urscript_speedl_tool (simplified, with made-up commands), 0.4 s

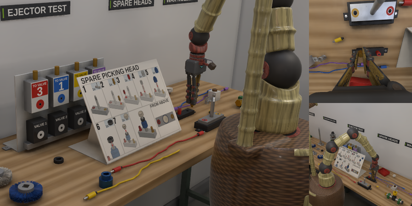R 205 619 1847, 0 100 0, -63 0 -78, 13. Base. Camera 692, 2 33 94, 100 -6 0

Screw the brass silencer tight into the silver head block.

speedl(in_tool([0.184, -0.062, -0.032, 0.00, 0.00, 0.00]), a=5)
rq_move(254)
set_base([0.000, 0.000, 0.000])
